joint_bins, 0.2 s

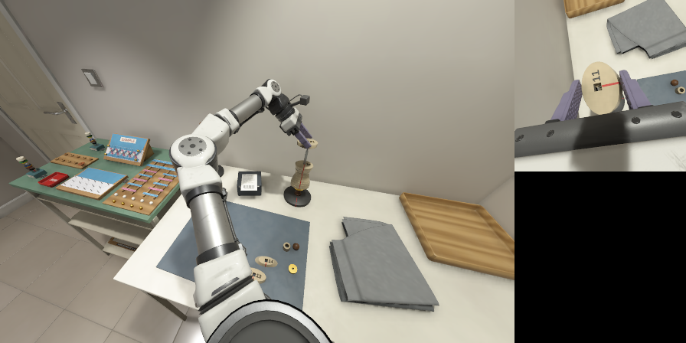R joints -39 106 90 64 33 83 72, 846 -87 328, -10 -70 -71, -99 13 0, 56. Torso joints 655. Base. Head 9 40. Camera 254 13 656, 75 12 -65, 15 -99 0

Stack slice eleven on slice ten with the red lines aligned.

134 128 129 121 129 129 127 106 128 128 128 128 128 128
